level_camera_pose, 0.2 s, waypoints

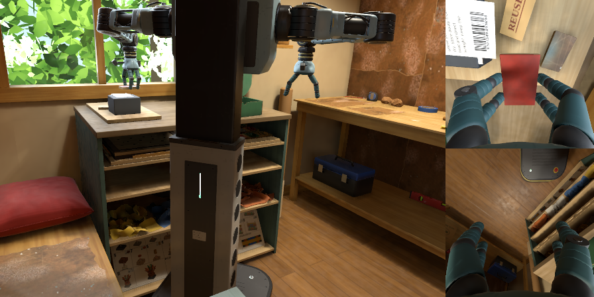R 339 179 1409, 0 100 -1, -95 0 31, 112, tips 19 -65 131, 19 65 131, -19 65 131, -19 -65 131. L -448 207 1682, 0 100 0, -59 0 81, 50, tips 19 33 131, 19 -33 131, -19 -33 131, -19 33 131. Base. Camera 1180, 1 29 96, 100 -4 0
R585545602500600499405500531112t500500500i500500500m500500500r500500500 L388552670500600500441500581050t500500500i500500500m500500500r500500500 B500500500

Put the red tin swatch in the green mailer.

R585545602500600500405500531078t500520500i500482500m500481500r500520500 L412551659500600500441500581035t500489498i500517496m500517497r500482497
